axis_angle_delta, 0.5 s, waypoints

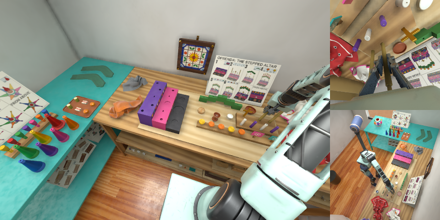R 634 -302 130, 37 -17 -91, 41 91 0, 15. Base. Camera -8 157 751, 59 19 -79, 30 -95 0

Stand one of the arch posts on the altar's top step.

position: 3.6 6.3 5.7; rotation: 0.01 0.03 1.00 3.4; gripper: 0.0
base: 0.0 0.0 0.0
